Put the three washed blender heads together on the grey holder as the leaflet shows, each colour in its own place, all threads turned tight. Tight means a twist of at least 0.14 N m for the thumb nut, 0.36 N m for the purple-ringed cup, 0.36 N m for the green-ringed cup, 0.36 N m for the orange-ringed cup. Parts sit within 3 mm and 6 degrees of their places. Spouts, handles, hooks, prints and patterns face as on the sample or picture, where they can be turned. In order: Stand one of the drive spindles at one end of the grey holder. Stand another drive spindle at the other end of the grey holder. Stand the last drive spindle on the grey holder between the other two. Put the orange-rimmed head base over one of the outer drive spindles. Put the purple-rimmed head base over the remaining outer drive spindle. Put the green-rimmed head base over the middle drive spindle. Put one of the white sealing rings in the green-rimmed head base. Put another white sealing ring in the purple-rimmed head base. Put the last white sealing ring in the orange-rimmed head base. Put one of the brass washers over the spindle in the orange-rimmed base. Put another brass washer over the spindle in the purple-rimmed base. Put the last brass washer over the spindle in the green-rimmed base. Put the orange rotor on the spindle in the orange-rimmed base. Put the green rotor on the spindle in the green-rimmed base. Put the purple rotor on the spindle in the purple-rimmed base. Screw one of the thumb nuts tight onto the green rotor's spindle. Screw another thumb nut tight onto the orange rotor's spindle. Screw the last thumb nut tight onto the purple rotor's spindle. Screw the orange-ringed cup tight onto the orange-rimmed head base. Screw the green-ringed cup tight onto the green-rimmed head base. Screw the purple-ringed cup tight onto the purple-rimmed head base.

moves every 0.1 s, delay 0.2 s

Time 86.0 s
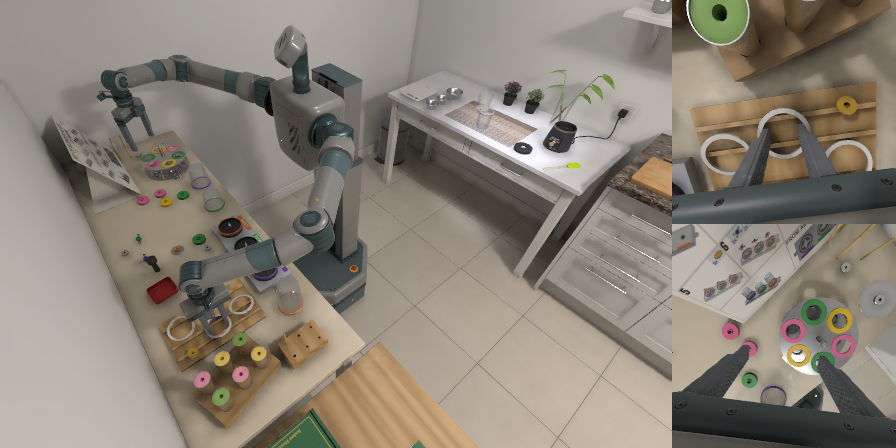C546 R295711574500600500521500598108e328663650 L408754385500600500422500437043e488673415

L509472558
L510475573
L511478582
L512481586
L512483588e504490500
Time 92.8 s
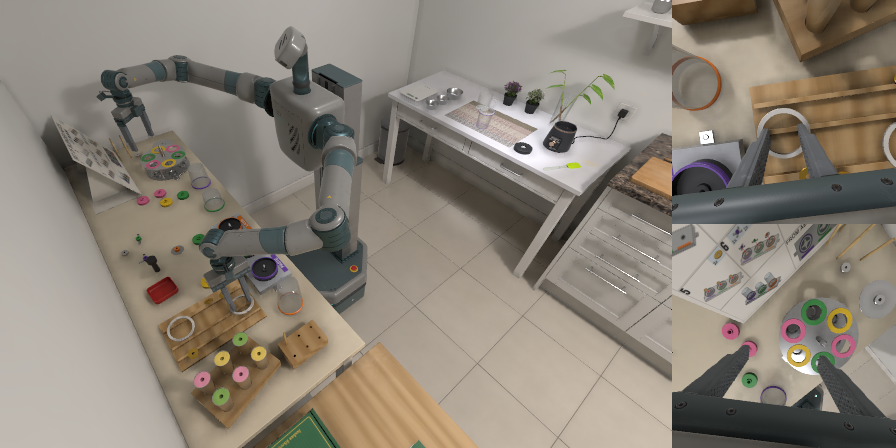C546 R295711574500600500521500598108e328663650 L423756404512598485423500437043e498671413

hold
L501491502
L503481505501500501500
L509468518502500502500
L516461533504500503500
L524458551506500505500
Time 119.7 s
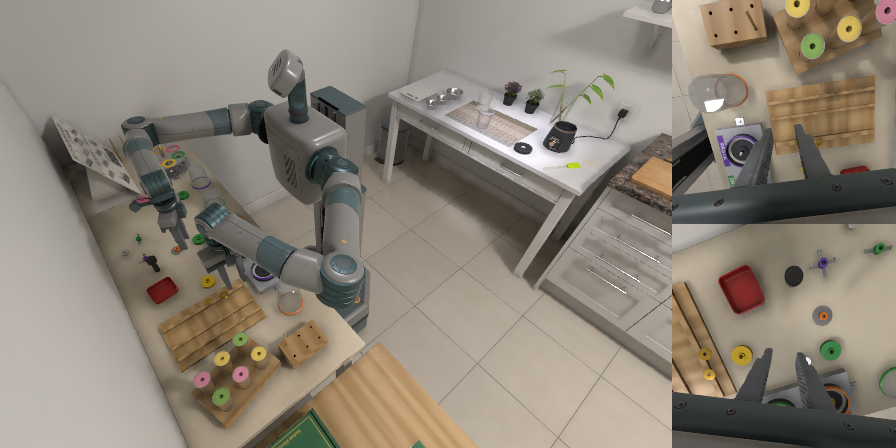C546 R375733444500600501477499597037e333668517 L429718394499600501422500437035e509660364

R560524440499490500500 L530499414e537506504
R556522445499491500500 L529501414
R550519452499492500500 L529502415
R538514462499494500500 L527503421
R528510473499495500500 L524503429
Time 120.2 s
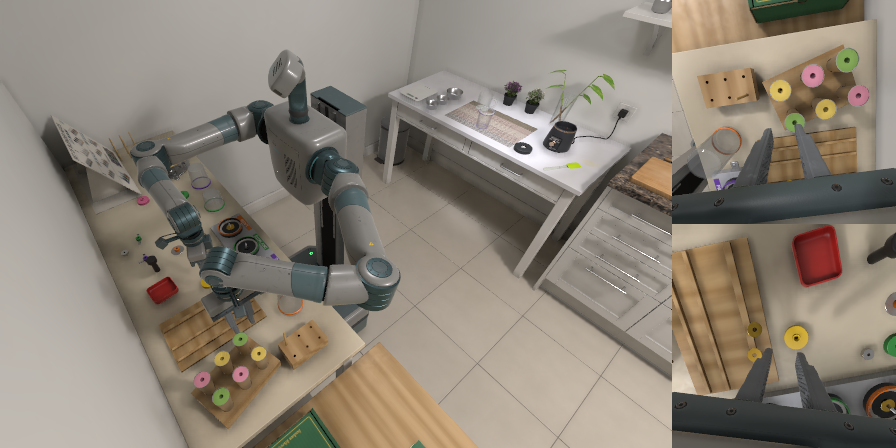C546 R399742421500600501464499593037e351674491 L441718359499600502422501437035e525664366

R516506485 L518502445
L513501460
L507500477
hold
hold
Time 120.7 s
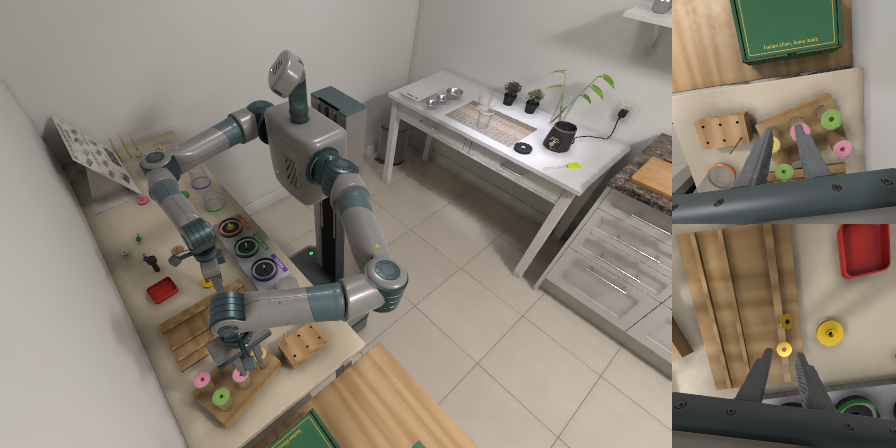C546 R406745413500600501460499592037e358676484 L449719337500600501422501437035e528666366

hold
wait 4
R499499502 L499498502
R498499503 L498497503
hold
L499498503
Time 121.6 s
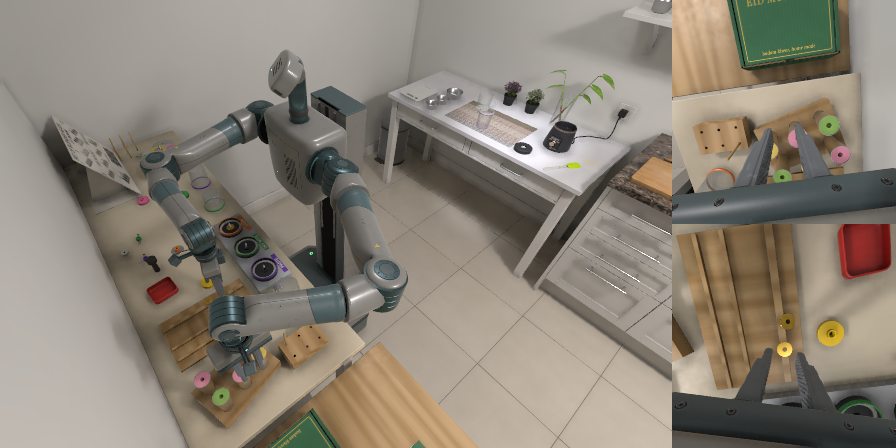C546 R406745414500600500460500592037e358676484 L449719336500600500422500437035e528666366

hold
hold
hold
R501507502
R501516502
R502524502
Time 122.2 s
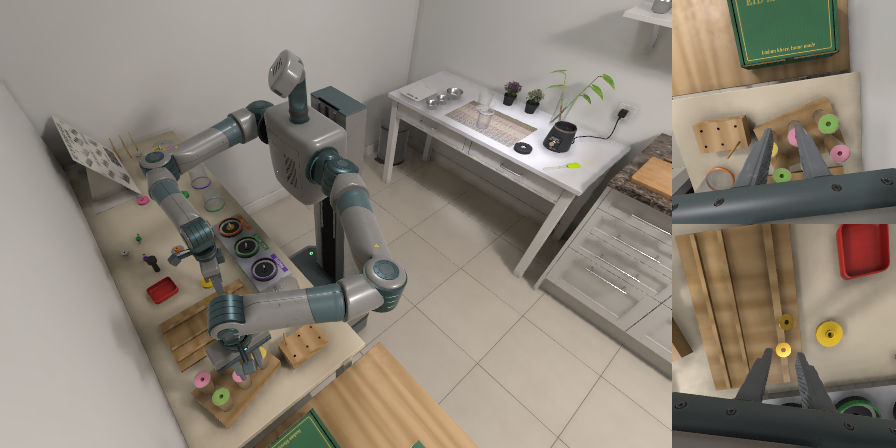C546 R405745414500600500460500592037e357676484 L449719336500600500422500437035e527666366

R502526502
R501523502
R500517502 L500498502
R500510501
R501505501499500499463
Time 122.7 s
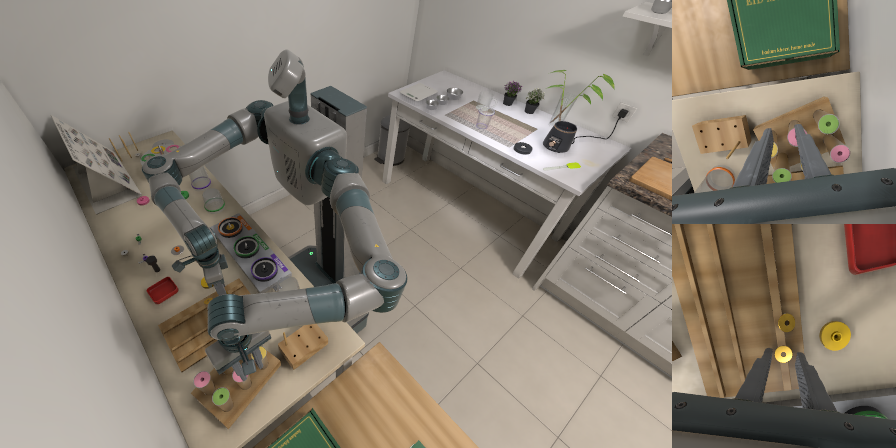C546 R406754414500600500460499592037e358681484 L449719336500600500422500437035e527666366

hold
hold
R500499502500500500500
hold
hold
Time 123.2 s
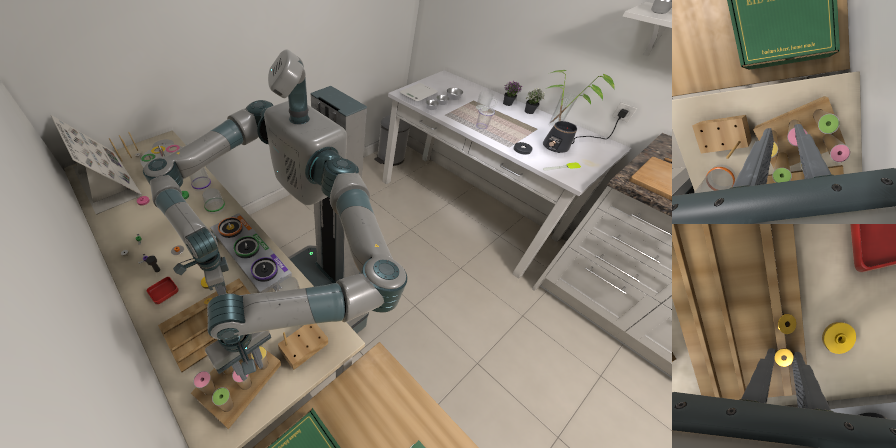C546 R406756414500600500460500592028e357682484 L449719336500600500422500437035e527666366

R502490503
R507481507
R521471516
R536467527
R551465539
R560466546
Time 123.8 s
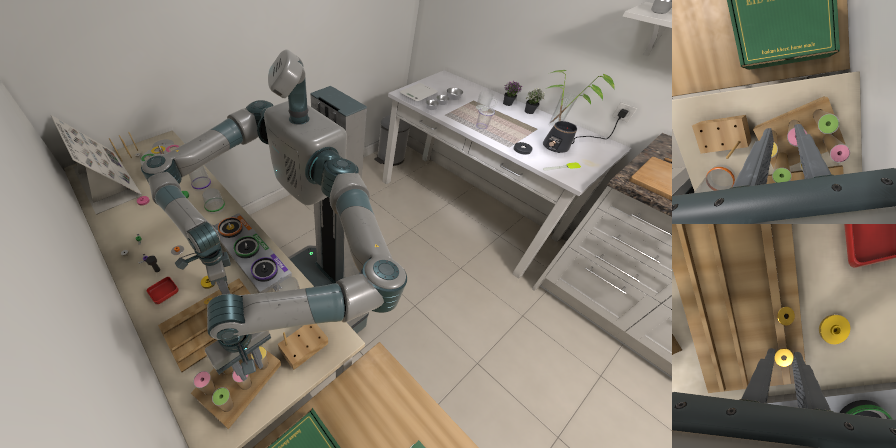C546 R411749418500600499460501592028e357678484 L449719336500600500422500437035e527666366

R562475548
R558486546
R546499537
R532507526
R519508515
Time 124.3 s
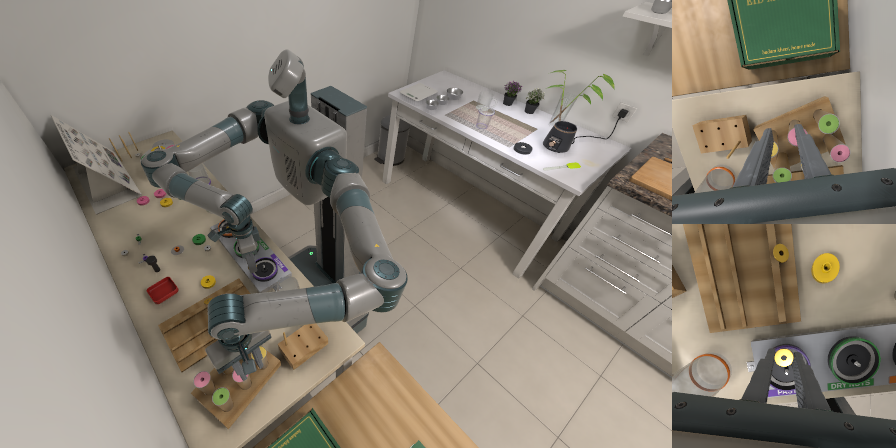C546 R435741436500600499460500592028e362673480 L449719336500600500422500437035e527666366

R509505508
hold
hold
hold
hold
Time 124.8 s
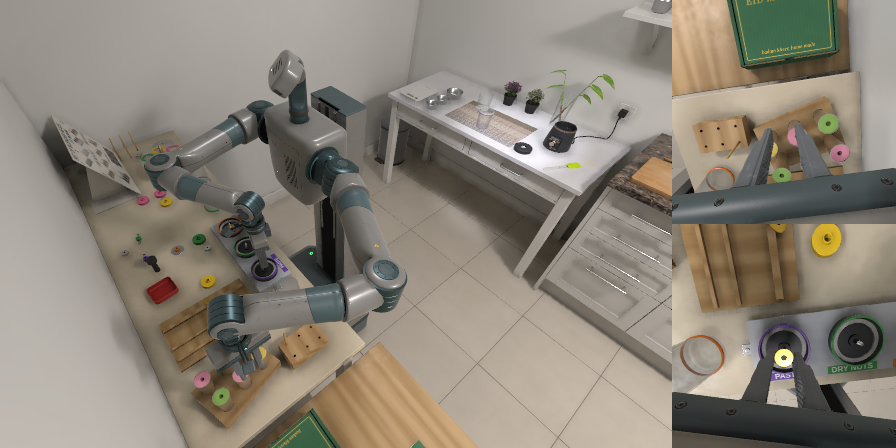C546 R438743438500600500460500592028e363674479 L449719336500600500422500437035e527666366

hold
R499504502
R499509502
R499512502
R499512501
R500512501
R500513501
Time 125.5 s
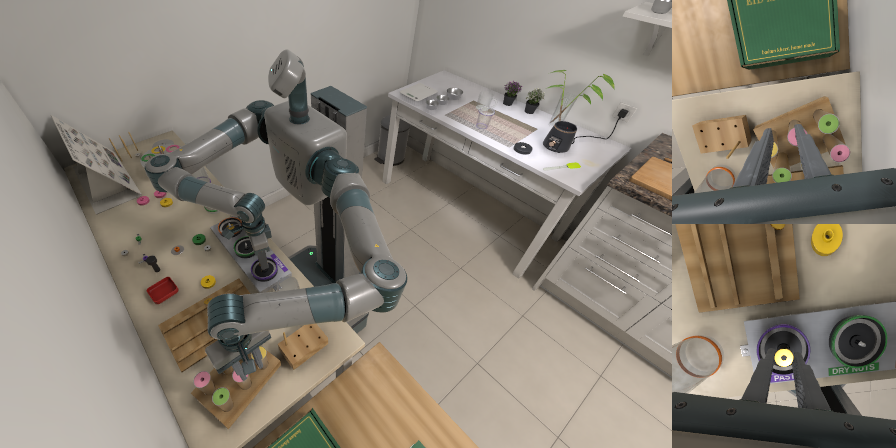C546 R438746439500600500460500592028e363677479 L449719336500600500422500437035e527666366

R501514501
R500514501
R500510501
hold
hold
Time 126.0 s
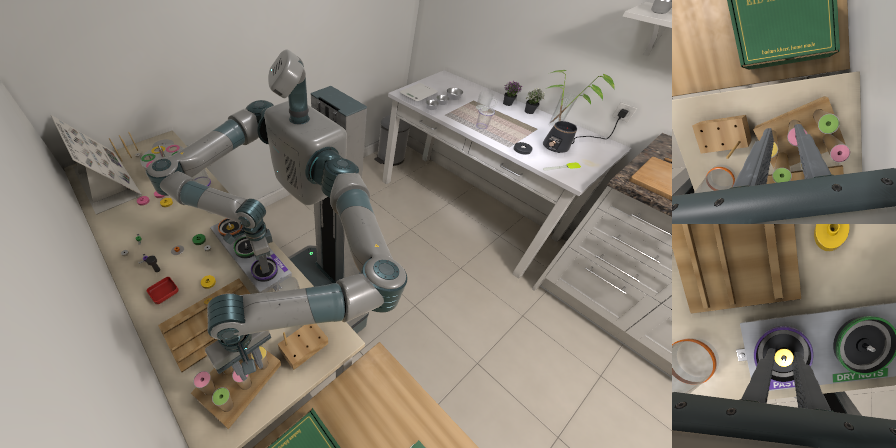C546 R438752438500600500460500592028e363680479 L449719336500600500422500437035e527666366

hold
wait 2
R500500502500500500510
R500500502500500500507
hold
hold
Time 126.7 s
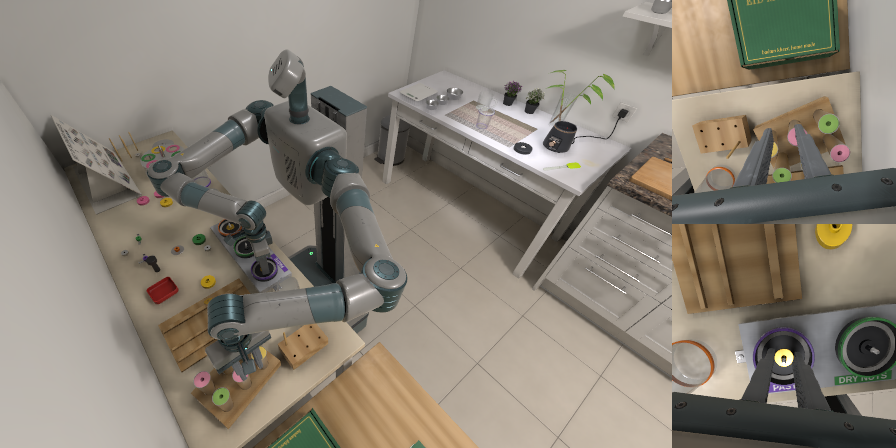C546 R438752438500600500460500592038e363680479 L449719336500600500422500437035e527666366

R500495501
R500487501
R500472501
R499455500500501500500
R488451493500511497500
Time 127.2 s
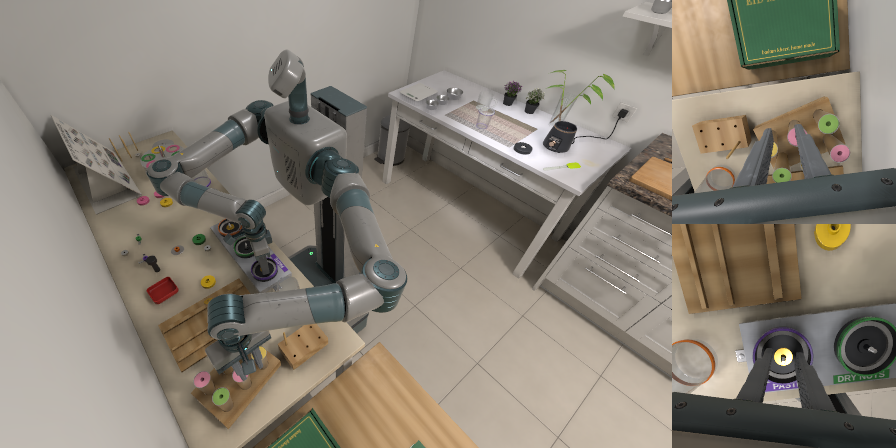C546 R438749438500600500460500592035e363678479 L449719336500600500422500437035e527666366

R470460481502527491500
R452477470502542485500
R440494462501552482500
R434507457499556480500
R433516454496557480500
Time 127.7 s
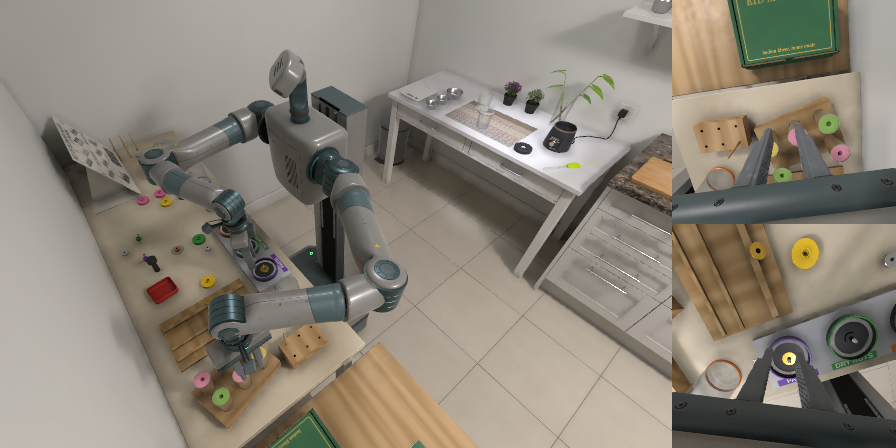C546 R426736430513599500497501600035e354675487 L449719336500600500422500437035e527666366

R435520455493555482500
R439520458491550485500
R448517465491542489500
R461513474492532492500
R474508483494521495500
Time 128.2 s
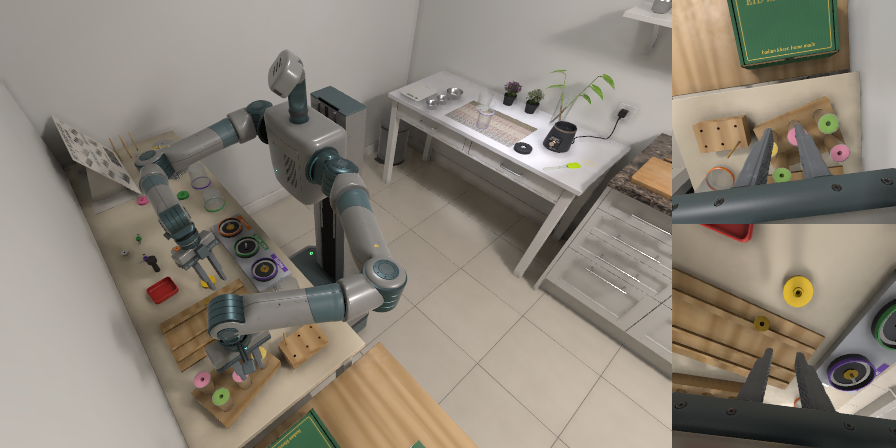C546 R401743412529593476564499576035e342688503 L449719336500600500422500437035e527666366

R487504491
hold
hold
hold
hold
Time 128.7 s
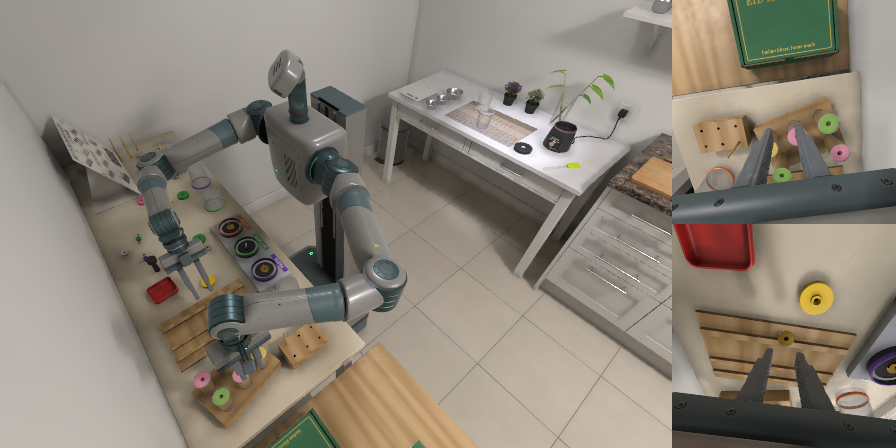C546 R394745407528590467577500563035e340692507 L449719336500600500422500437035e527666366

hold
hold
R501499501
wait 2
R501508502501501501500
R501517503502501502500
R501524503503500503500
R501526503503500503500
R501523503
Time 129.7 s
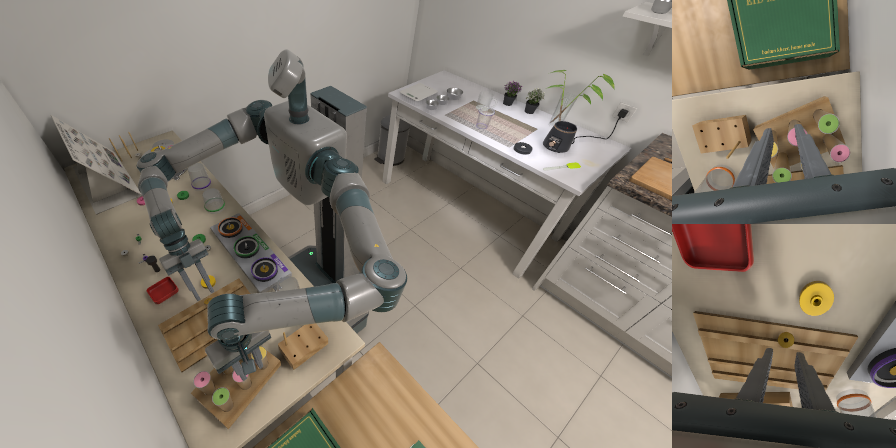C546 R395748408526591468578500563035e341693506 L449719336500600500422500437035e527666366

R500517502
R499510502
R500505502500500500465
hold
hold
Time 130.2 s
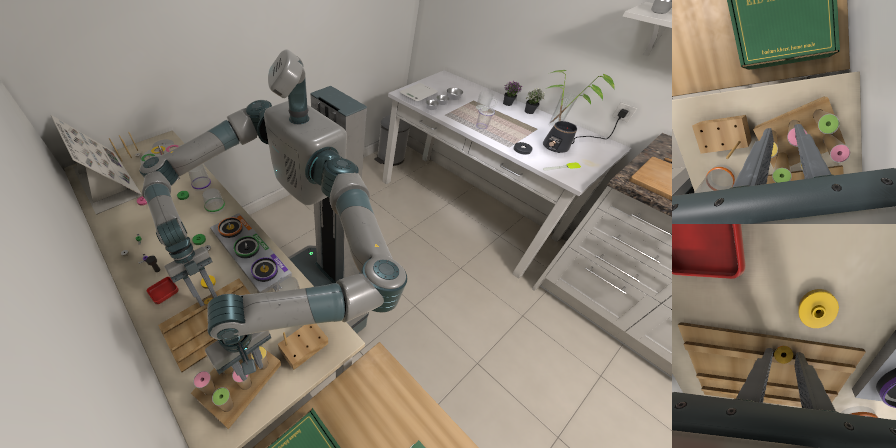C546 R395756408524592470578500563033e342696505 L449719336500600500422500437035e527666366

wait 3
R501492502
R502484506501500501500
R507474517503500502500e496478499
R513469531505500504500
R521469549508500506500
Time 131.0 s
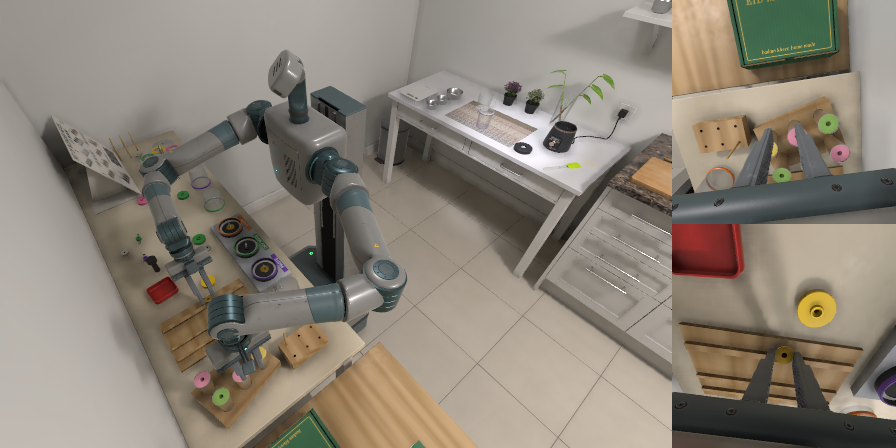C546 R395753409524593471578500563027e341694505 L449719336500600500422500437035e527666366

R526471563510500508500
R530474572512500509500
R532477577513500510500
R533481579513500510500
R532486579514499510500
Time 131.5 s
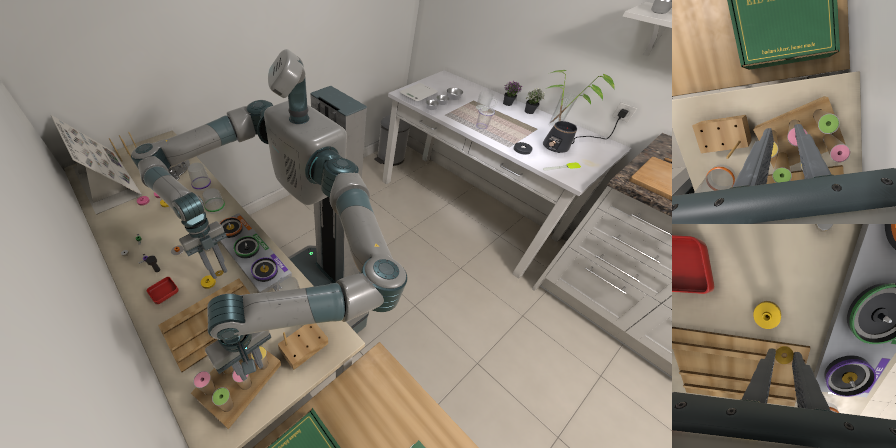C546 R405742433513597482578501563027e338681507 L449719336500600500422500437035e527666366

R529494573513499509500
R526501564511500508500
R519508547508500506500
R513512531506500504500
R507510517
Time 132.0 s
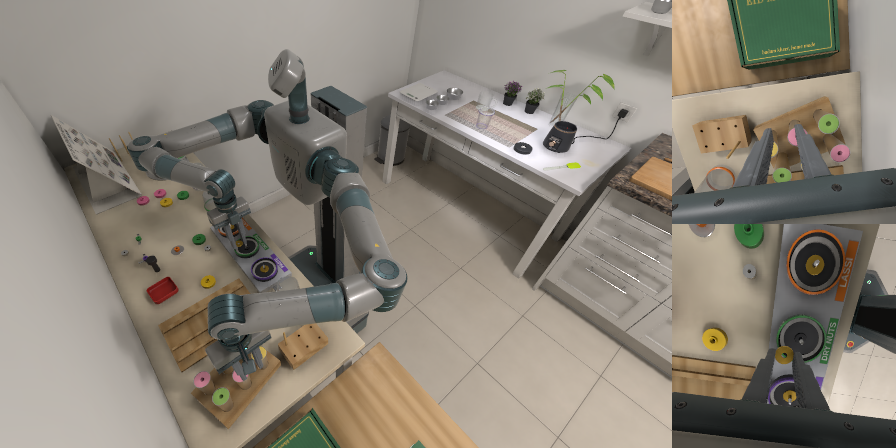C546 R416740459501600497578501563027e341674502 L449719336500600500422500437035e527666366

hold
hold
hold
hold
hold
R501505501
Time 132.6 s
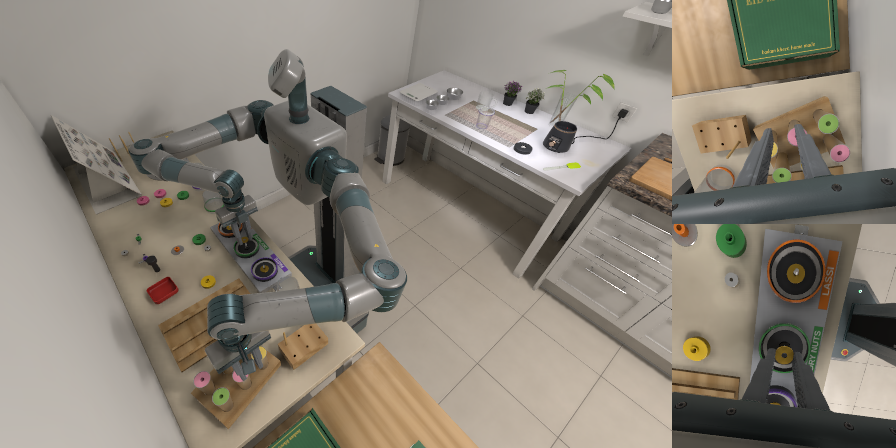C546 R418742463499600500578500563027e342675501 L449719336500600500422500437035e527666366

R502510500
R502512500
R501512500
R500512501
R500514502e498507502
R500515502e498508502
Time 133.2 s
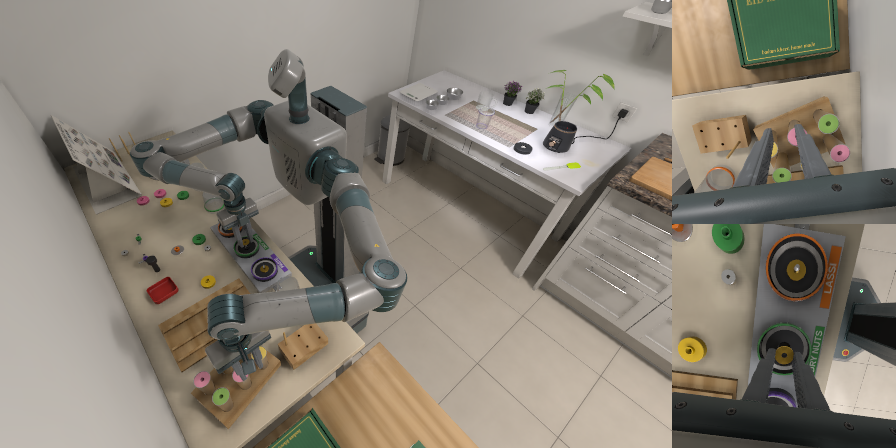C546 R418747463499600500578500563027e343678500 L449719336500600500422500437035e527666366

R500514502
R501510501
hold
hold
hold
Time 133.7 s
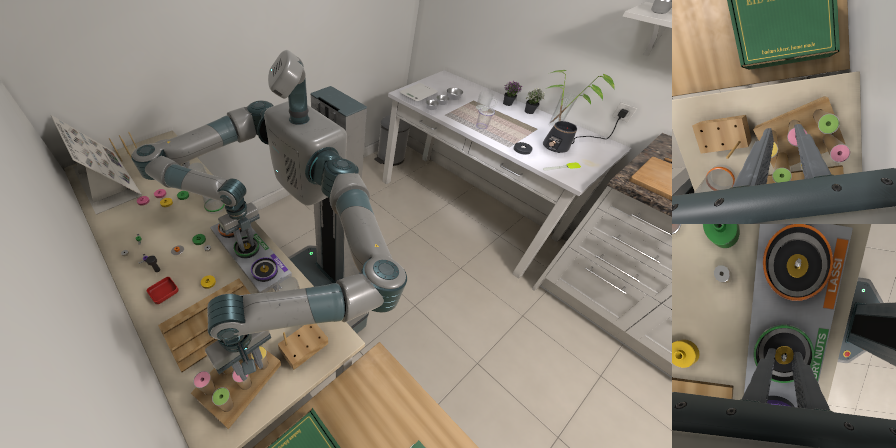C546 R418752463500600500578500563027e343681500 L449719336500600500422500437035e527666366

hold
hold
R500499502499500499510 L494500509e494495499
R500498502499500500507 L487501518e490497498
R500490502 L476503533e484497497
R500480502500500500500 L466505547e477499496
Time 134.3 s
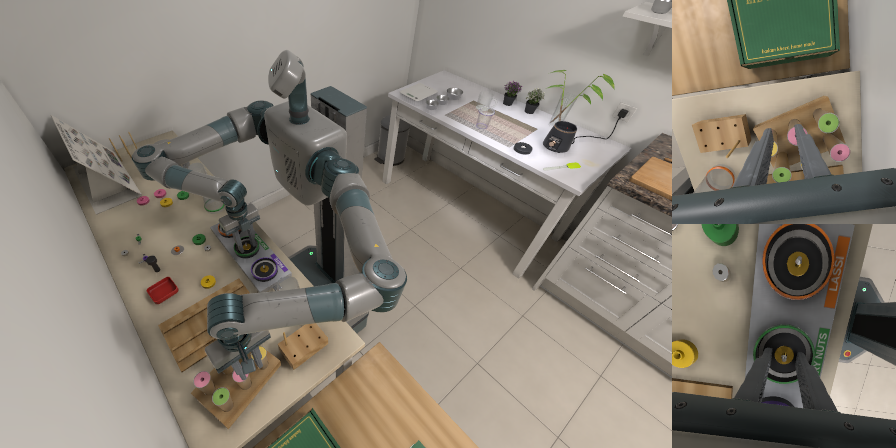C546 R418752463500600500578500563034e343681501 L446719339500600500422500437035e527665366

R499462502 L457507559e468499495
R494449504 L450508568e459498495
R475448515 L446508573
R454457527 L445509575
R436468537 L444509576
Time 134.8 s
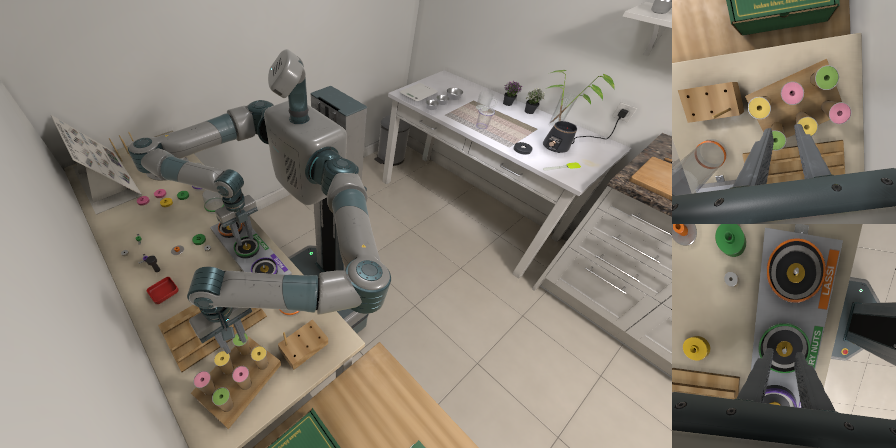C546 R416738464500600500578500563034e341671503 L430722360500600500422500437035e514664364

R428476542 L444509576e436498502
R424481544 L445510575e431498506
R424483545 L446510575500500500493e428497510
R424484545 L446512574
R423483545 L446514574
